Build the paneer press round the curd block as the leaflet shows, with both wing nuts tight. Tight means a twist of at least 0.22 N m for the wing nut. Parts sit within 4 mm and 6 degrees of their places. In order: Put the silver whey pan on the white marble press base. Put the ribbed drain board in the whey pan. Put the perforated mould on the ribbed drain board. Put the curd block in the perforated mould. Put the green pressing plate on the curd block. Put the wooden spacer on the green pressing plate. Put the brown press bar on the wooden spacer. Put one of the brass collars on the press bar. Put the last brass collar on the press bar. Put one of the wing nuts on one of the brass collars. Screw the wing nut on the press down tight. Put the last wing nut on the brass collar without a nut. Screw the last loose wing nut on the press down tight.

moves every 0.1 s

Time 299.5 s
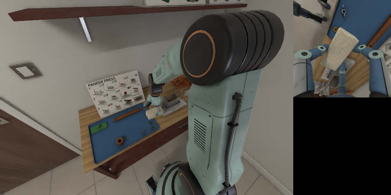C546 R518640355499600501457499590063t500454647i532518646m470518646e534519291

R551489532500498499500
R551489533500498499500
R550489534
R548490538501498499500
R544491543
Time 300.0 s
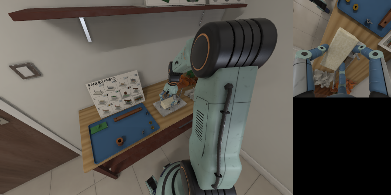C546 R545634374499600501454499589063t500454647i532518646m470518646e542523299

R535493550500498499500
R525497555
R515509551501499499500
R509519544501499499500
R504525528501499499500
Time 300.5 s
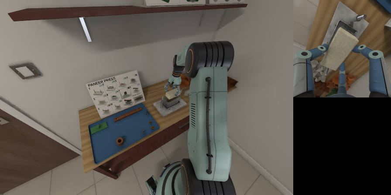C546 R556638400500600500451500587063t500454647i532518646m470518646e548537319

R501524511
R499515502
hold
hold
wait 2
R500500500
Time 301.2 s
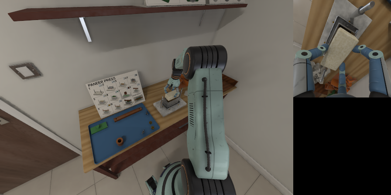C546 R556644401500600501451499587063t500454647i532518646m470518646e548541323

R499503500499499500500
R498504500
R499505501499499500500
R500505500
R500505500
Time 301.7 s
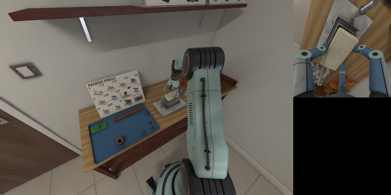C546 R556646401500600500450500586063t500454647i532518646m470518646e548542325

R500504500
R500504500
R500505500
R500505499
R500504499
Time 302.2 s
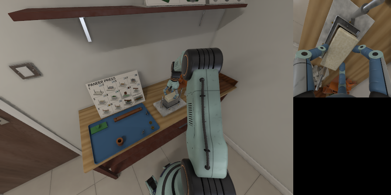C546 R556649401500600500450500586063t500454647i532518646m470518646e548543326

R500504500
R500504500
R500504500
R500505499
R500505499
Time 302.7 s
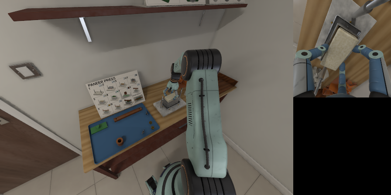C546 R556652401500600500450500586063t500454647i532518646m470518646e548544327

R500504500
hold
R500499500
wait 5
Rt500501500i506503501m494503501
Rt500501500
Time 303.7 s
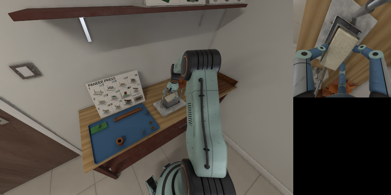C546 R556653401500600500450500586065t500453647i533519646m469519646e548545327

Rt500501500i506503501m494503501
Rt500501500i506503501m494503501
R500501500i506503501m494503501
Ri506504501m494503501
Ri505504500m494503500
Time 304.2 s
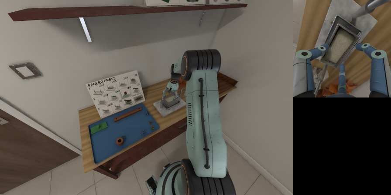C546 R556653401500600500450500586078t500454647i542524648m460523648e548545327

Ri504503500m495503500
Ri504502499m495503500
Ri504502499m495503499
Ri504502499
Rm497502499
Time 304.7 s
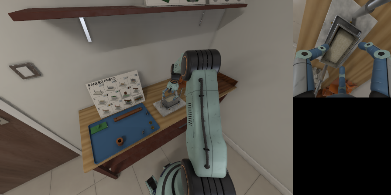C546 R556653401500600500450500586087t500454647i548527647m453527647e548545327

R499498500t500495500i497498500m502499500
R496489502i496498500
R491480506
R475485517
R459494527
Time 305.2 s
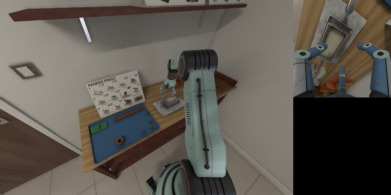C546 R547647407500600500450500587087t500449647i545526647m455526647e545545328

R449500530501500501500
R444501525504500502500
R441502509508500503500
R440502493512500505500
R443502478516500507500
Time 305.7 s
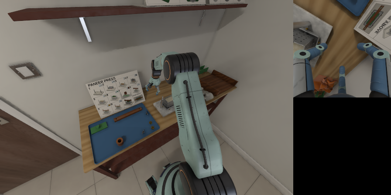C546 R516647412495599513450486586086t500449647i544526647m455526647e533548328

R446503468517500507500
R448504463516500507500
R449504462514500507500
R449504462510500507500
R449504463506500506500
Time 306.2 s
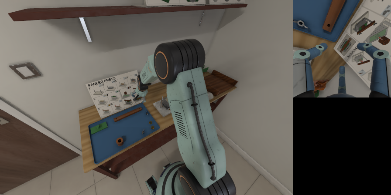C546 R487649393483591538454459579086t500449647i544526647m455526647e524534311

R450504464502499506500
R449504463499499505500
R449504463497499504500
R449505464496499503500
R448507464495499501500
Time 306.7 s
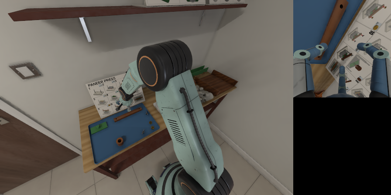C546 R458652373476591535456458579086t500449647i544526647m455526647e513533304

R449507465493499499500
R448508464491499497500
R449509465490500495500
R448510466488500493500
R448511466487500491500
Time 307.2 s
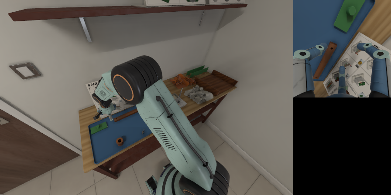C546 R430657353486597517453478585086t500449647i544526647m455526647e497541301

R450512467487500490500
R454511469489500491500
R463509475491500494500
R475506484493500496500
R488503492
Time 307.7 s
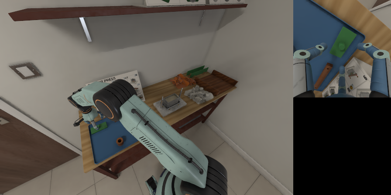C546 R411662339499600500451499587086t500449647i544526647m455526647e480559300

hold
hold
hold
hold
R500502501t500506500i495497500m505497500
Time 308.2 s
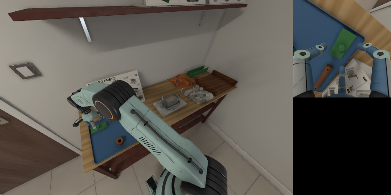C546 R411662339499600500451499587086t500449647i544526647m455526647e479560300

R500503501t500512500i490494500m510494500
R500504500i490494500m510494500
R500504500500499500500t500512500i490494500m510494500
R500504500t500513500i490494500m511494500
R500504500t500513500i489494500m511494500
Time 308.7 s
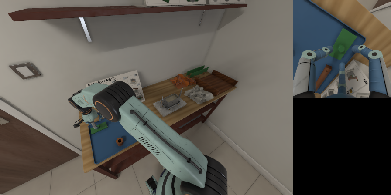C546 R411664339499600500451499587052t500468647i530517647m470517647e479561301

R501504500t500513500i489494500m511494500
R501504500t500506500i490494500m510494500
R500504500t500505500i495497500m505497500
R500504500t500502499i499499499m502499499
R500504500t500506498i495497498m505497498
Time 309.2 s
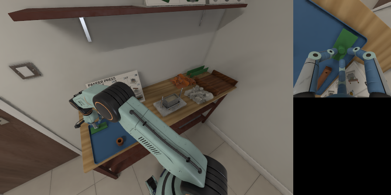C546 R411666339499600500451499587030t500478647i520512647m480512647e479562301

R500504500t500501500i498499500m502499500
R500504500
R500505500
R500509500t500499500
R500512500
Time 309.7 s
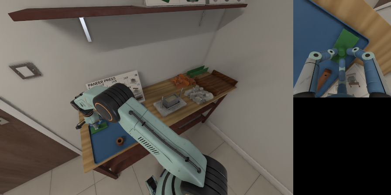C546 R411670339499600500451499587027t500479647i519511647m482511647e478564301

R500512500
R501509500
R500505500
hold
R500500500
hold
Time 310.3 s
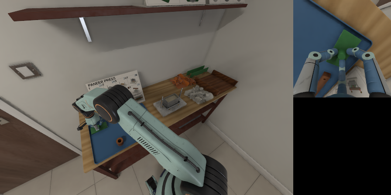C546 R411673339499600500451499587027t500479647i519511647m482511647e477566302

Rt500505500i496497500m505497500
hold
Rt500505500i495497500m505497500
Rt500501500i495497500m501499499
Rt500504498i495498498m506497497
Rt500509496i489494494m512493494
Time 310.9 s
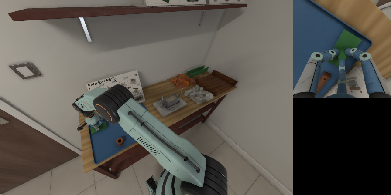C546 R411673339499600500451499587019t500483647i515508647m485509647e477566302

Rt500510495i489494493m514492493
hold
hold
Rm512493493
R500498500
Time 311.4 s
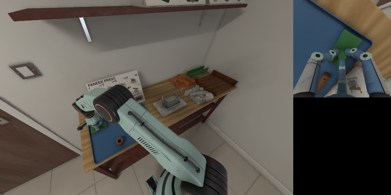C546 R411673339499600500451499587017t500484646i514508646m486508647e477566302

R501490501
R505481503
R518478510
R533479518
R544482524t500510496i487493493m513492493
